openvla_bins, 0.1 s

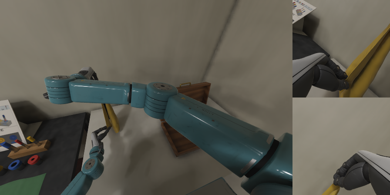R -258 -74 491, -2 26 97, -3 -97 26, 0, tips 16 40 125, 23 48 125, 7 48 126. L -243 191 611, 40 -37 84, 91 26 -32, 0, tips 14 -38 126, 25 -49 125, 7 -50 127. Base. Camera 1440, 0 -77 -64

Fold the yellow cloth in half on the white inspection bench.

128 128 128 128 128 128 0 128 128 128 128 128 128 128 128 128 128 128 128 128 128 128 0 128 126 127 128 129 127 128 129 128 128 128 128
